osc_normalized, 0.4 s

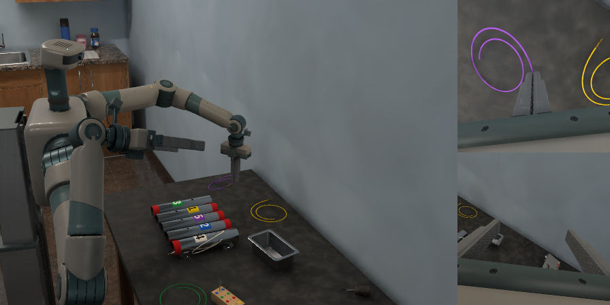R 393 -428 575, 92 25 -29, 35 -86 37, 128. L 729 317 79, 1 0 -100, 73 -68 0, 1. Base. Camera 206 -1611 1085, 23 89 -40, 97 -24 2

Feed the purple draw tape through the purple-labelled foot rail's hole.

[0.002, 0.000, -0.001, 0.000, 0.000, 0.000, -1.00, -0.118, -0.080, 0.469, 0.032, -0.233, -0.358, 1.00, 0.000, 0.000, 0.000]
